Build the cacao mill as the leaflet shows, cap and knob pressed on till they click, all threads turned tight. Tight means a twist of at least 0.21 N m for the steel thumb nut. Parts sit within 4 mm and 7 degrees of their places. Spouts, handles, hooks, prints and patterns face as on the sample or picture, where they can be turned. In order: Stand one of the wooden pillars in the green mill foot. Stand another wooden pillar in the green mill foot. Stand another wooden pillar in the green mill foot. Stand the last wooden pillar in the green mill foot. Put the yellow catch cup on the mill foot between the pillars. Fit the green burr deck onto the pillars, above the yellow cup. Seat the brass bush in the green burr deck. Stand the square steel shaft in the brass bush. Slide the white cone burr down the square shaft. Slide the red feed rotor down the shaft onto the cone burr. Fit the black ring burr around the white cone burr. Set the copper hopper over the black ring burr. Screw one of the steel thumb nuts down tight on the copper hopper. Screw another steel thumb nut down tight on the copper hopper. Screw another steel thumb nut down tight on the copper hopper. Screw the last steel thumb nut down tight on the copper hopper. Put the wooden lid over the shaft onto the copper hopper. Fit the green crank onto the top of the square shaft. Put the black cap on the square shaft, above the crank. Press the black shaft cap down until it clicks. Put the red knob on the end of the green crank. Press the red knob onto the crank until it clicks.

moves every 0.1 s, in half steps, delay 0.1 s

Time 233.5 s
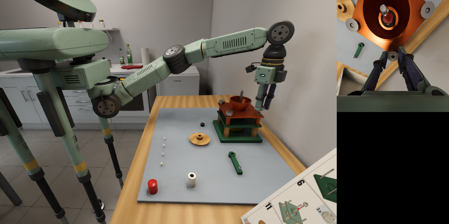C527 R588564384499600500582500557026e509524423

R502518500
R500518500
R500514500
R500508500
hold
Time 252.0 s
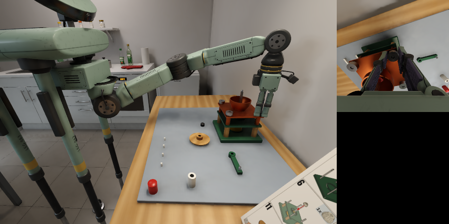C527 R588569384501600500445500416026e512532427

R498502500500628500500
R498502500500628500500
R498502500502628500500
R498502500502628500500
R500502500502628500500
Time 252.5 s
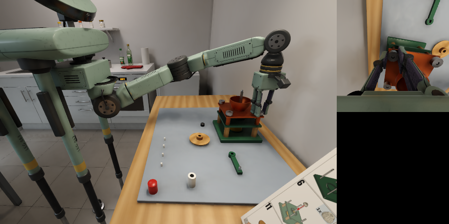C527 R588569384500600500403501524026e513534427

R500502502500626500500
R500502502500614500500
R500502502500602500500
R500502500500586500500
R500502500500574500500
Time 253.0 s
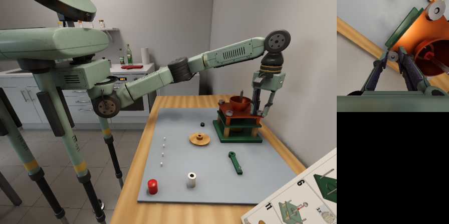C527 R588569384500600499453501588026e513535427

R500502500500562500500
R500502500500552500500
R500500500500532500500
R500500500500516500500
hold
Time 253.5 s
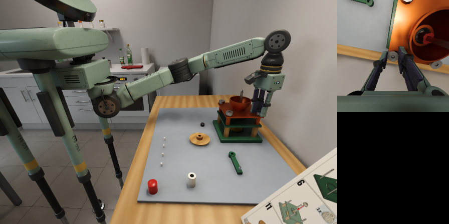C527 R588569384500600499487501599026e513536427

hold
R500500500500502500510
R500500500500502500507
hold
hold
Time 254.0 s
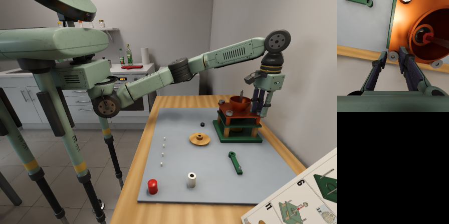C527 R588569384500600499488501599033e513536427

R500498500
R500484500
R500466500
R500442500
R494430499
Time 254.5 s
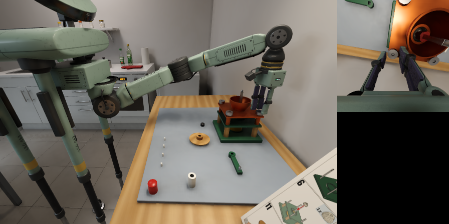C527 R588563384500600499488501599033e513533424

R474440499500496500500
R448464500502492500511
R414484504502488500500
R386496504500486500500
R370512506498484500500
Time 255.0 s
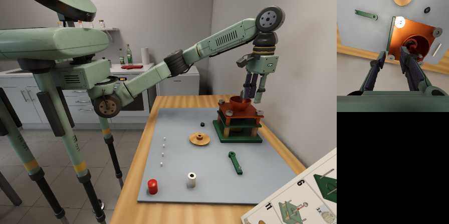C527 R572554384501600500481500598044e507528437

R372530505498484502500
R386560504498484504500e460512585
R398584502500486504500e467524575
R409598501500488504500
R413602500498488502500
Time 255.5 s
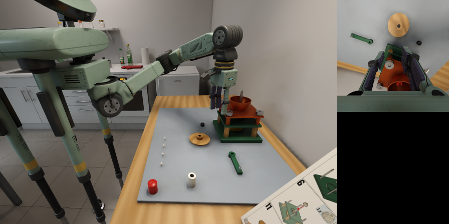C527 R544569385501600501469500595044e498532459

R424594501498490502500
R438578501498492502500
R462558501
R482540500
R492522501
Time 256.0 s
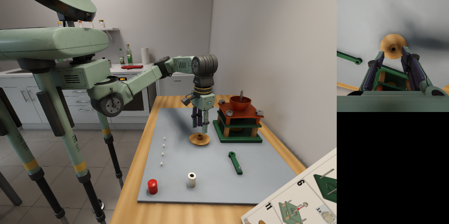C527 R531587385500600500463500593044e494539467

hold
R500500500
hold
hold
R502516502500498500500
R504534502
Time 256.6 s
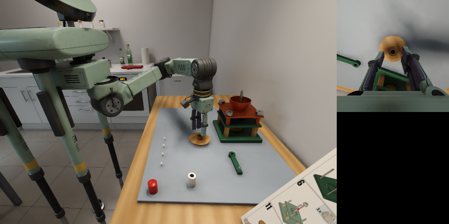C527 R530589385500600500463500593044e494540467

R504542502
R502536500
R500522500
hold
hold
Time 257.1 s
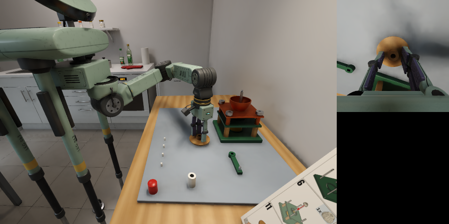C527 R531596385500600500462500593044e495544468

R500500500500500500476
hold
hold
hold
hold
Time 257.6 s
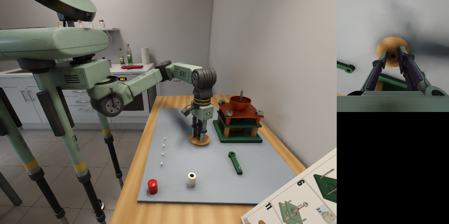C527 R531596385500600500462500593027e495544468

hold
hold
hold
R500500500500500500490
hold
hold
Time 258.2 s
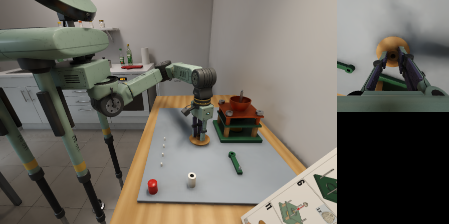C527 R531596385500600500462500593026e495544468

hold
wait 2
R500484500
R500462500
R500434500
R504414502
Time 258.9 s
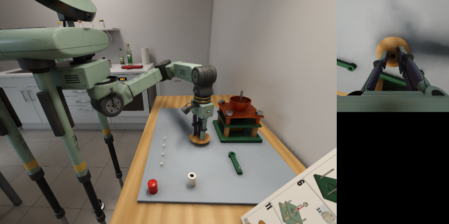C527 R531591385500600499462500593026e495541468

R519396506500498500500
R534390514500496500500
R553386520500494500500
R565390524500494500500
R580396531502492500500
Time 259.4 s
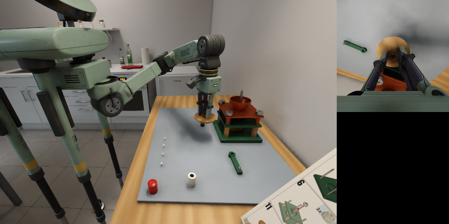C527 R539564388500600499460501592026e494529462

R589404534502490500500
R597412537502488500500
R603424540502488498500
R612450543502488498500
R620474546502488498500e531482410
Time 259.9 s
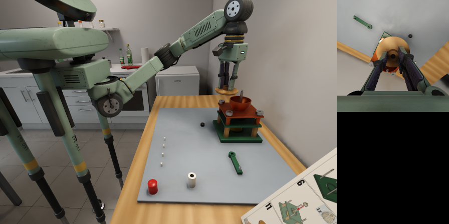C527 R562542397499600499452500588026e500521445

R610494541502488498500e529488408
R591500535502488496500e527494408
R557512523e517504444
R532520514
R515518506
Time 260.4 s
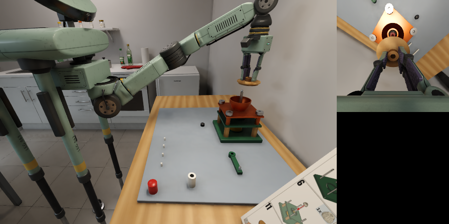C527 R584542406500600499445500583026e506520427

hold
hold
hold
hold
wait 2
R489500493500500498500
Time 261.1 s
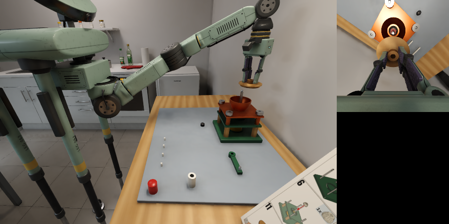C527 R585543406500600500445500583026e506521427

R478502485500500496500
R461504476499500494500
R452504471499500494500
R457504475
R472504483498500496500
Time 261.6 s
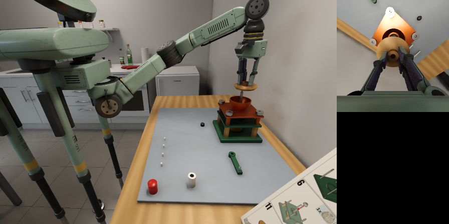C527 R576544401505600500445503583026e501519441

R483510492496500486500
R488514497495500474500e468508570
R488512501497500474500e473516564
R492510501498500482500e483520546
R498508500499500492500
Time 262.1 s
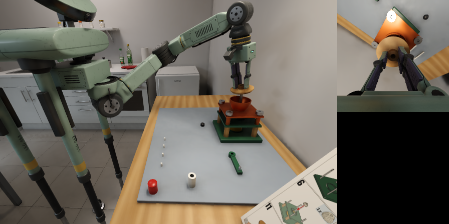C527 R573547400522598497446514583026e495521454

hold
R502502500
R506502499
R508504499501500508500
R508504499502500516500
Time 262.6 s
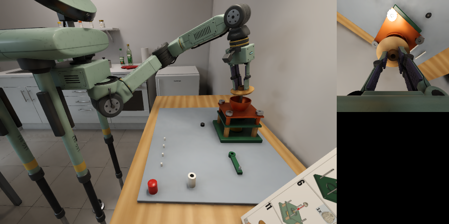C527 R574547400520598498446513583026e496522453

R508504499503500528500
R508504499504500534500
R506502497503500526500
R502502498
hold
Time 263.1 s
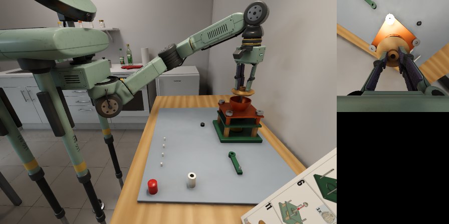C527 R575548399500600500445500583026e503523441

hold
hold
R500512500
R498524500
R496536502
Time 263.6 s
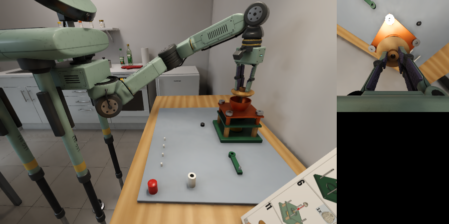C527 R575552399500600500445500583026e503524442

R498538500
R498532500
R500522500
R500510500
hold
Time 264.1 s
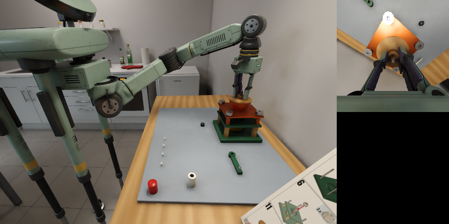C527 R575557399500600500445500583026e503527446

hold
R500504500500500500512
hold
hold
hold
hold
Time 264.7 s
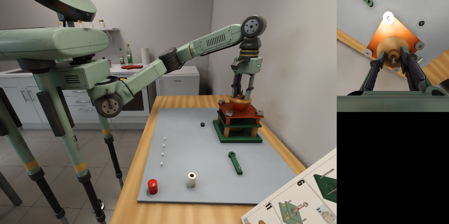C527 R575558399500600500445500583038e503527446

hold
R500494500
R500482500
R500462498
R500444498
R498438496500498500500
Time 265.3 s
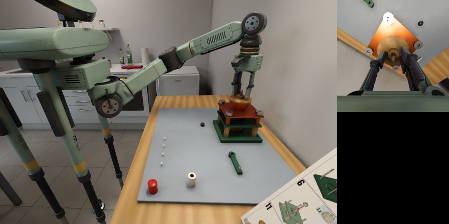C527 R575552399500600500445500583038e503524443

R495450491500494500500
R487470473500484500500
R475492447500472500500
R467520427500458500500
R464548420500444500500
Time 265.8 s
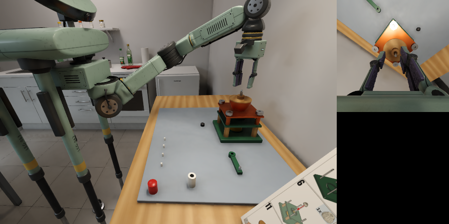C527 R570545390500600500430501571038e503520438

R462568422500438500500
R462578418500436500500
R465584424498444500500
R467594429498456500500
R471600439498464502500e524546499
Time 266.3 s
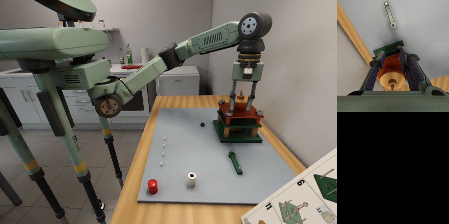C527 R562562372501600500406501533038e505524438

R473602443498464502500e528552495
R478592452498468500500e521540493
R484584464500476500500e515530494
R489564479500486500500e512524497
R497544490
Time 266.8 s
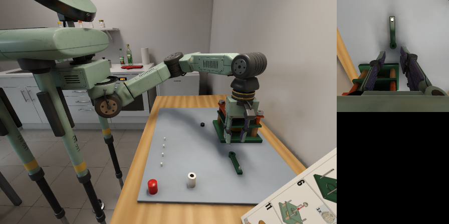C527 R556586360500600500400500507038e510533437

R500526498
hold
hold
hold
hold
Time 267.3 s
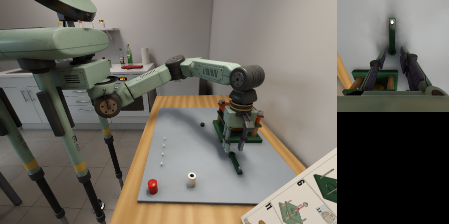C527 R556591359500600500400500506038e510535437

hold
R502516502
R502532504
R502542504
R502538502
R500524500
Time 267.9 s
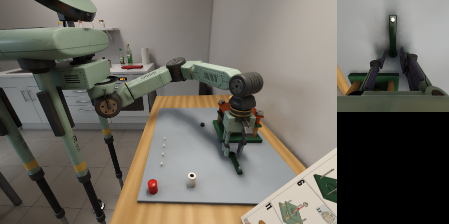C527 R556598359500600500400500506038e511538438

hold
hold
R500498500500500500477
hold
hold
hold
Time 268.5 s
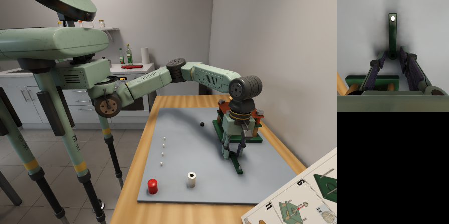C527 R556599359500600500400500506032e511538438

hold
hold
hold
hold
R500500500500500500490
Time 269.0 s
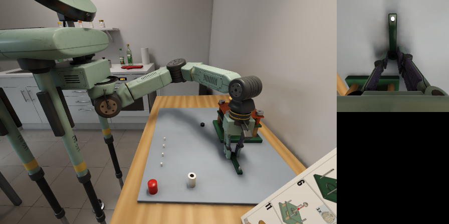C527 R556599359500600500400500506022e511538438

hold
hold
hold
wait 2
R500486500
R500466500
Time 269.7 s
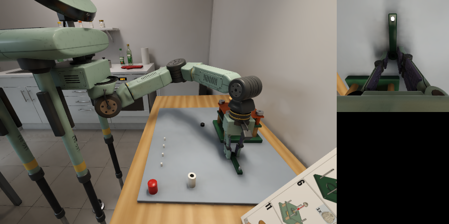C527 R556597359500600500400500506022e511538438

R503436506
R506412513
R514394531
R522392546
R527388559
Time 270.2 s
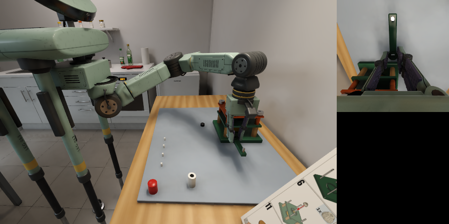C527 R559576365500600500400500506022e507529438

R528392565
R533396573
R536408580
R541416586
R539424588
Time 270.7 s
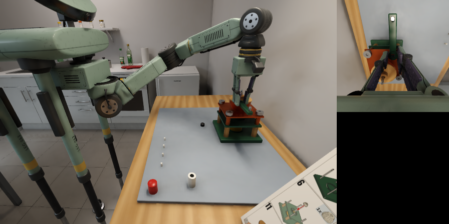C527 R569548387500600500400500506022e503521439

R536444582
R530472569
R524500546
R513516523
R505516507
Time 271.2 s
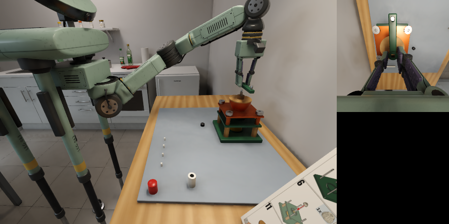C527 R574544399500600500400500506022e502520439

hold
R500500500
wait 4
R502506500500504500500
R504512500500508500500
R502516500
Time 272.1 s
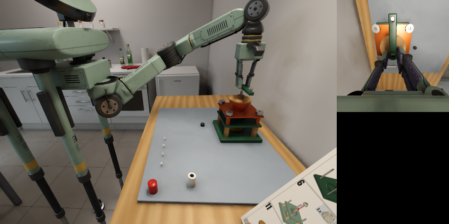C527 R575547399500600500400500509022e502520440

R500514500
R500512500
R500512502
R500512502
R500510500
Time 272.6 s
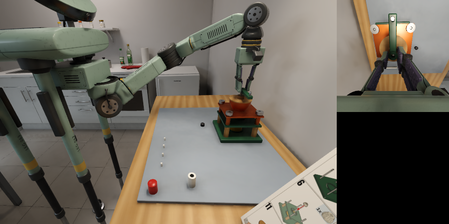C527 R575550400500600500400500510022e502522442

hold
R500502500
hold
hold
R500506500498498500500
R500512500500496500500
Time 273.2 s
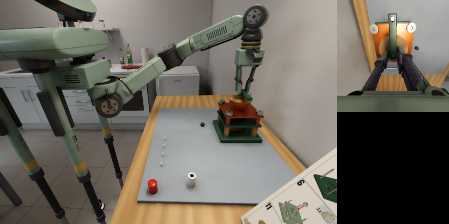C527 R575551399500600500400500509022e502523443

R500516500500496500500
R500514498
hold
hold
R500504500500500500512
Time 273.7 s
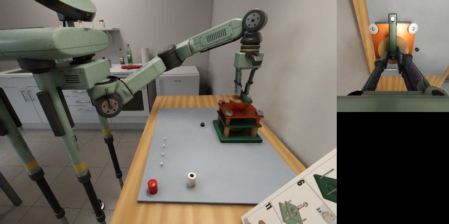C527 R575553399500600500400500507022e502523444

hold
hold
hold
hold
hold
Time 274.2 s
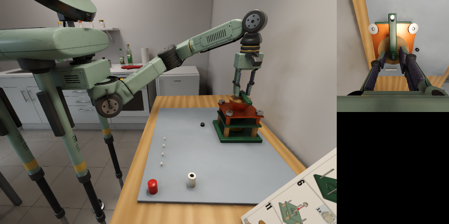C527 R575554399500600500400500507034e502524444

R500498500
R500492500
R500482500
R500468500
R498458500
R483456506
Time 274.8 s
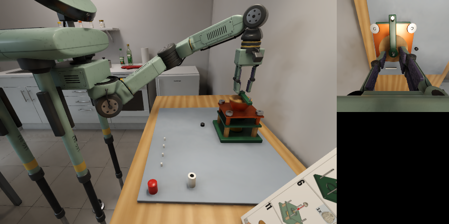C527 R574547400500600500400500507034e502521441

R464466516
R435494532
R414524541
R405556544
R404578542
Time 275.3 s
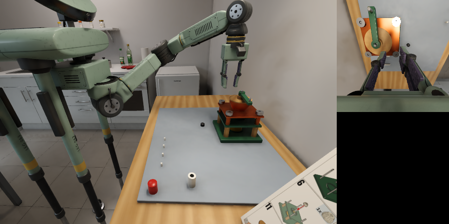C527 R558549407501600500400501507034e491520459

R412596539
R423602533e441540580
R443608525
R460608517
R479604509
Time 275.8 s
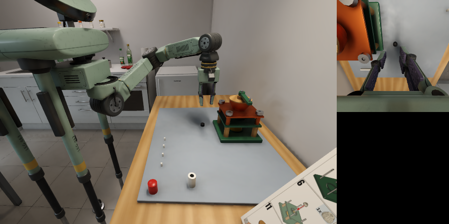C527 R540578415501600500400501507034e478530478

R492590503
R500566500
R500542500
R500520500
hold
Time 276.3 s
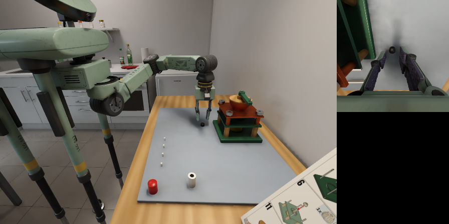C527 R540590415500600500400500507034e478537481

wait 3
R502518500
R504534502
R504544502
R502538500
R500524500
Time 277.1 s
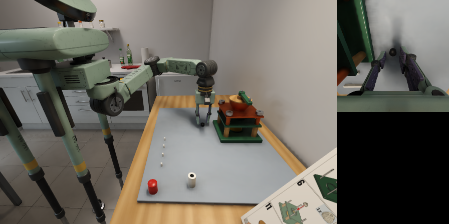C527 R540598415500600500400500507034e479541481

hold
R500500500
R500500500500500500479
hold
R500500500
